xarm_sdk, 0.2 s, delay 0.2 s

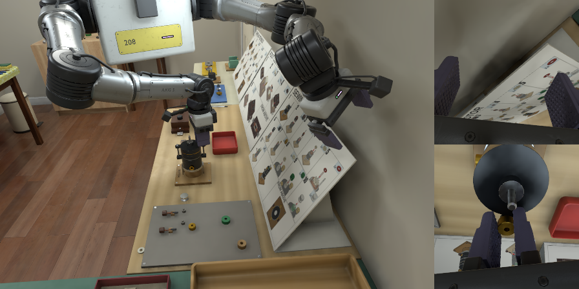R 325 70 938, 0 0 -100, -100 8 0, 17. L 702 253 1131, 11 60 -79, 21 -79 -57, 94. Base. Camera 1088 -167 1415, -79 30 -53, 38 92 -5
right.set_servo_cartesian([324.6, 70.4, 937.7, -179.9, 0.1, -94.8])
right.set_gripper_position(157)
left.set_servo_cartesian([701.5, 253.2, 1131.0, -144.0, -12.6, 6.1])
left.set_gripper_position(850)
base.move(0.0, 0.0, 0.0)

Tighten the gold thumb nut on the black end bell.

right.set_servo_cartesian([324.4, 71.5, 936.7, -180.1, 0.2, -150.4])
right.set_gripper_position(0)
left.set_servo_cartesian([701.6, 253.5, 1131.2, -144.0, -12.6, 6.1])
base.move(-0.1, 0.1, 0.0)
